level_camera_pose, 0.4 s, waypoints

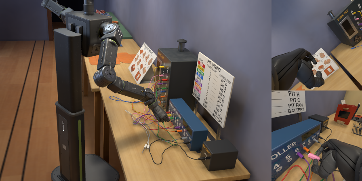R 231 888 1521, 43 83 35, 49 11 -87, 2, tips 14 29 89, 16 48 92, 6 38 53, -8 36 47, -18 35 43. L -216 640 2286, 33 94 7, -92 34 -21, 13, tips 14 -22 90, 14 -58 92, 5 -37 62, -8 -34 55, -18 -33 50. Base. Camera 994, 2 42 91, 100 -5 0
R558722630543583535549511413002t500500500i500500500m500500500r500500500l500500500 L446660822533594507408534479013t500500500i500500500m500500500r500500500l500500500 B500500500

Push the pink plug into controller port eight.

R571735615547585524527513404000t504515492i502485490m500500501r500499500l501499500 Li500501500m500500499
